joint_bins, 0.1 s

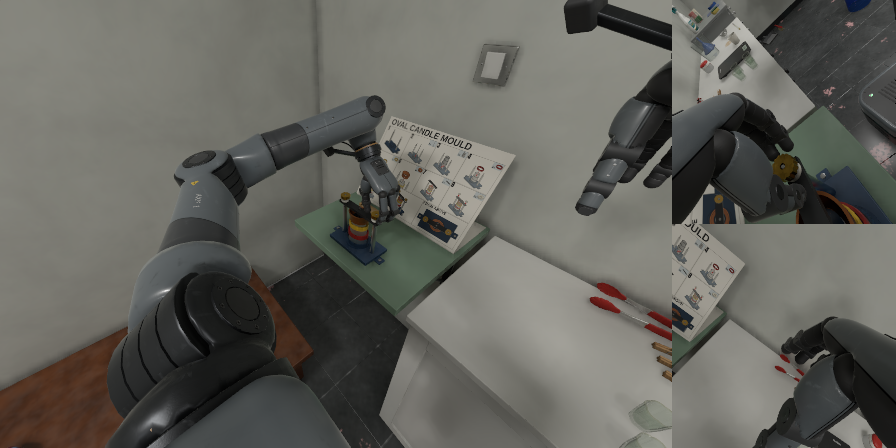R joints 113 42 -62 84 -99 98 -114, 500 69 394, 0 0 -100, 100 0 0, 96, tips 17 -13 122, 29 106 123, 6 107 125, -18 107 121. L joints 40 83 -28 85 125 -94 -79, 514 408 151, 0 0 -100, 7 100 0, 36, tips 17 -21 123, 26 -73 124, 6 -73 124, -13 -42 60. Torso joints 626. Camera 104 67 542, 49 60 -63, 77 -64 0

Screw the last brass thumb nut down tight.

128 129 128 129 128 128 128 255 128 128 128 128 128 128 128 128 128 128 128 128 127 129 129 129 129 130 129 101 128 127 129 128 128 128 128 130 128 128 128 130 128
